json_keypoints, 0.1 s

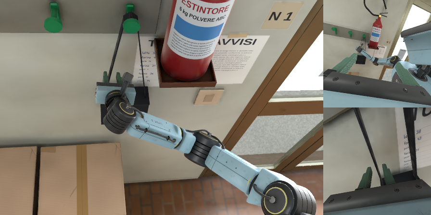R 460 -668 1324, 15 -92 -37, -98 -10 -15, 30. L 304 92 1628, -12 -99 -7, -99 12 1, 110. Camera 432 -22 2224, -12 -51 -85, -99 2 13
{"right": {"points": [442.0, -558.4, 1368.2, 485.0, -665.7, 1327.4, 435.9, -670.9, 1319.9]}, "left": {"points": [318.7, 210.7, 1636.8, 239.6, 99.7, 1629.3, 368.7, 84.0, 1627.6]}}

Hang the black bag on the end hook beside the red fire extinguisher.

{"right": {"points": [436.1, -511.6, 1369.6, 498.3, -617.0, 1331.8, 409.9, -626.0, 1318.3]}, "left": {"points": [318.6, 211.0, 1636.8, 239.6, 100.0, 1629.3, 368.6, 84.4, 1627.7]}}
